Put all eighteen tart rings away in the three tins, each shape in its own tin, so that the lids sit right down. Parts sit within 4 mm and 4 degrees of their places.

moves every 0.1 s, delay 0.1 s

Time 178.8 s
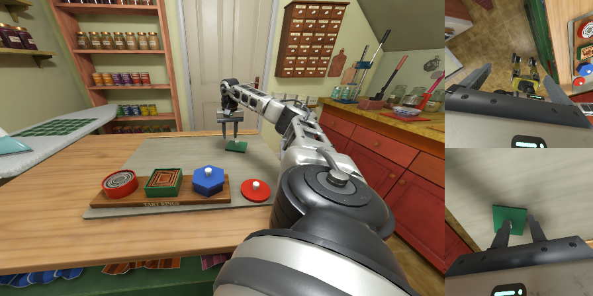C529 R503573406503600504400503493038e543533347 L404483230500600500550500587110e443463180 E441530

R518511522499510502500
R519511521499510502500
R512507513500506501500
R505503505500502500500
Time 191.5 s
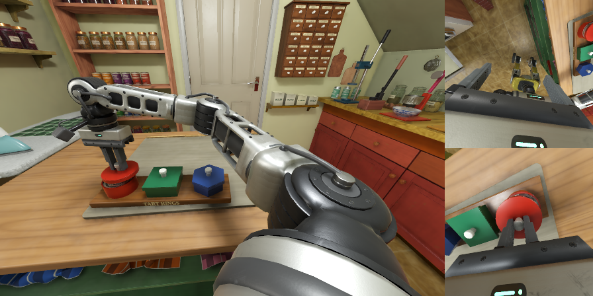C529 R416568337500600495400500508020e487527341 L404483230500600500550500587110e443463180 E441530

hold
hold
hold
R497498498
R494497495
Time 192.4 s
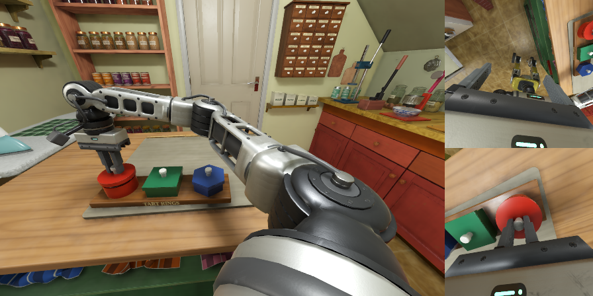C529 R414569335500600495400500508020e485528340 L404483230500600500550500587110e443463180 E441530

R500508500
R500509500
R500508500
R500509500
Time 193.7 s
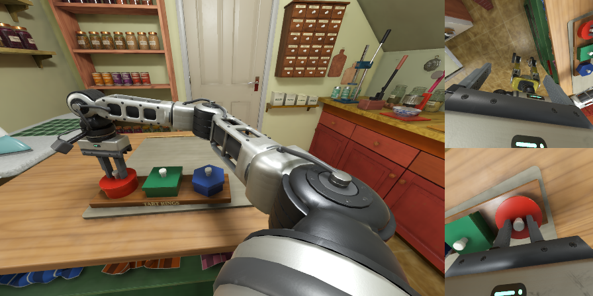C529 R414573335499600496400499508032e486530341 L404483230500600500550500587110e443463180 E441530

R500485500
R502471499500500500528
R509461494
R518458489500500500540e511476503
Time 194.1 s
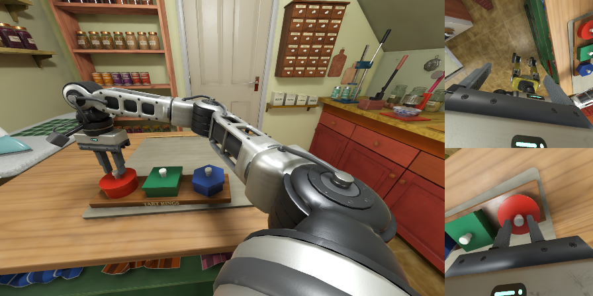C529 R414567335499600496400499508048e485527340 L404483230500600500550500587110e443463180 E441530

R525466486500500500540e520475506
R526479485500500499523e521482506
R517491490
hold
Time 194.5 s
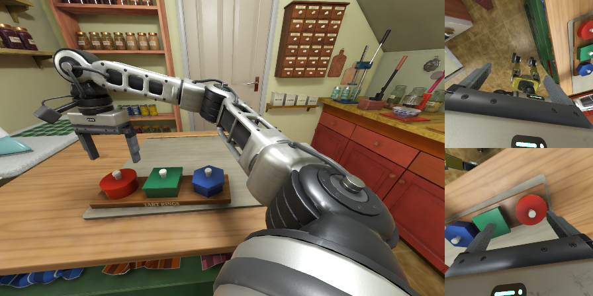C529 R423554330499600496400499508110e492519343 L404484230500600500550500587110e443463180 E441530

hold
hold
R500500500
hold
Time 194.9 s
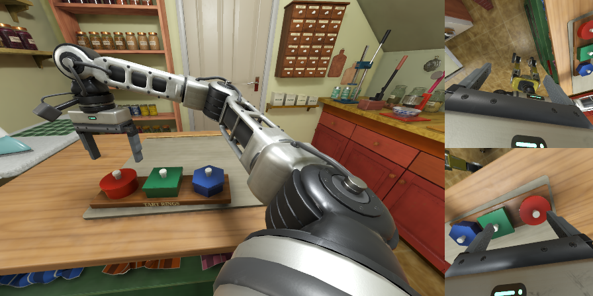C529 R425553329499600496400500508110e494519343 L404483230500600500550500587110e443463180 E441530

hold
hold
hold
hold
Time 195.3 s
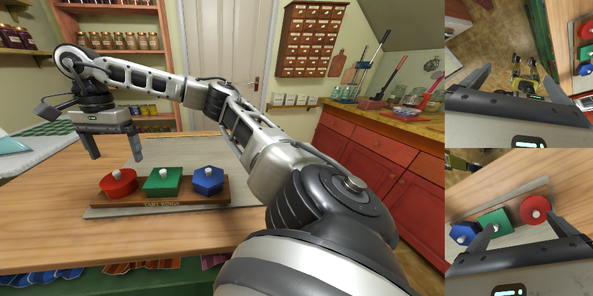C529 R425553329499600496400500508110e493519343 L404483230500600500550500587110e443463180 E441530

hold
hold
hold
hold
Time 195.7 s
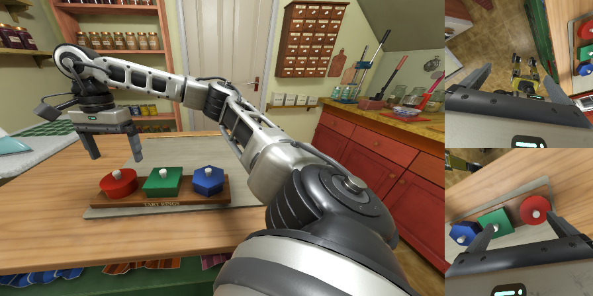C529 R425553329499600496400500508110e493519343 L404483230500600500550500587110e443463180 E441530

done
